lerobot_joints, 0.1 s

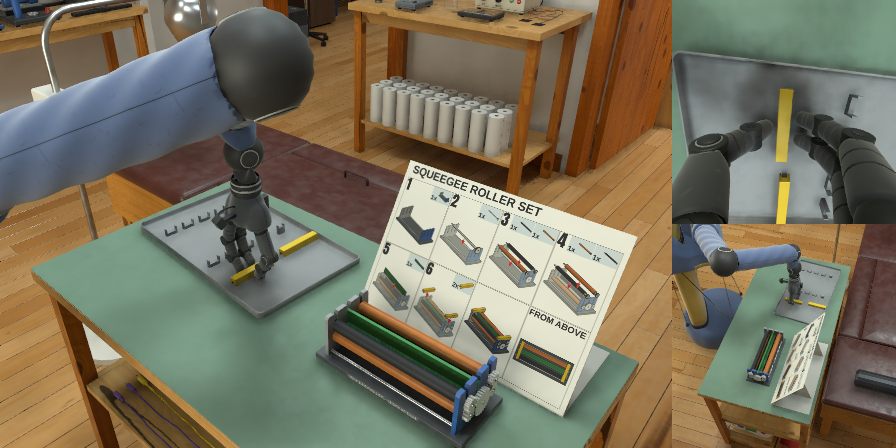R joints -8 113 -8 125 -62 10 70, 499 -586 828, 1 3 -100, 54 84 3, 27, tips 0 -26 176, 15 24 178, -15 24 178. Torso joints 558. Base. Camera -484 -975 1548, 84 18 -51, 20 -98 -1
{"j1.pos": -8.1, "j2.pos": 112.6, "j3.pos": -7.8, "j4.pos": 124.9, "j5.pos": -62.2, "j6.pos": 9.8, "j7.pos": 70.0, "grip.pos": 18, "thumb_x.pos": 0.0, "thumb_y.pos": -25.6, "thumb_z.pos": 176.0, "index_x.pos": 15.2, "index_y.pos": 24.1, "index_z.pos": 177.9, "middle_x.pos": -15.2, "middle_y.pos": 24.1, "middle_z.pos": 177.9, "t1.pos": 558.1, "forward.pos": 0.0, "left.pos": 0.0, "turn_left.pos": 0.0}

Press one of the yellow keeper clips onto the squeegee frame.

{"j1.pos": -7.9, "j2.pos": 112.6, "j3.pos": -8.0, "j4.pos": 125.0, "j5.pos": -62.2, "j6.pos": 9.8, "j7.pos": 70.0, "grip.pos": 18, "thumb_x.pos": 0.0, "thumb_y.pos": -25.7, "thumb_z.pos": 176.0, "index_x.pos": 15.2, "index_y.pos": 24.2, "index_z.pos": 177.8, "middle_x.pos": -15.2, "middle_y.pos": 24.2, "middle_z.pos": 177.8, "t1.pos": 558.2, "forward.pos": 0.0, "left.pos": 0.0, "turn_left.pos": 0.0}
